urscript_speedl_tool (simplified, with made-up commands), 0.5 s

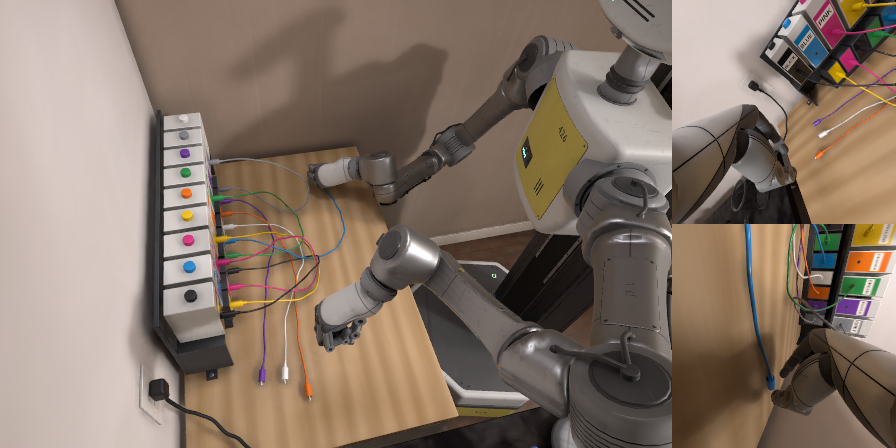R -12 938 909, -37 56 74, -89 1 -45, 11, tips 15 31 134, 16 70 136, 7 47 80, -11 44 71. L 40 770 320, 6 97 -25, 97 0 24, 12, tips 15 -31 134, 16 -70 136, 6 -47 80, -11 -43 71. Base. Camera 966, 4 79 61, 100 -4 0

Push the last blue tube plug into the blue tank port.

right: speedl(in_tool([0.023, 0.000, 0.016, -0.01, -0.03, 0.00]), a=5)
right: rq_move(231)
right: set_thumb([0.001, 0.004, 0.000])
right: set_index([-0.001, -0.006, 0.000])
right: set_middle([0.000, 0.000, 0.000])
right: set_ring([0.000, 0.000, 0.000])
left: speedl(in_tool([0.000, 0.000, 0.000, 0.00, 0.00, 0.00]), a=5)
left: rq_move(227)
left: set_thumb([0.000, 0.000, 0.000])
left: set_index([0.000, 0.000, 0.000])
left: set_middle([0.000, 0.000, 0.000])
left: set_ring([0.000, 0.000, 0.000])
set_base([0.000, 0.000, 0.000])
